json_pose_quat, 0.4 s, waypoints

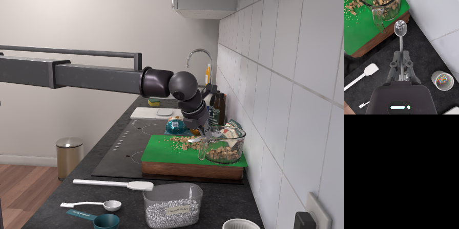R 921 595 1113, -13 60 -79, 97 23 1, 5. Camera 1566 -55 1401, -75 61 -25, 62 78 3
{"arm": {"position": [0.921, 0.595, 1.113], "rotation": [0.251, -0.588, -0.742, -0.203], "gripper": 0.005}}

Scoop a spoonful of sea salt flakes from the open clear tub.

{"arm": {"position": [0.879, 0.673, 1.106], "rotation": [0.246, -0.536, -0.789, -0.170], "gripper": 0.000}}
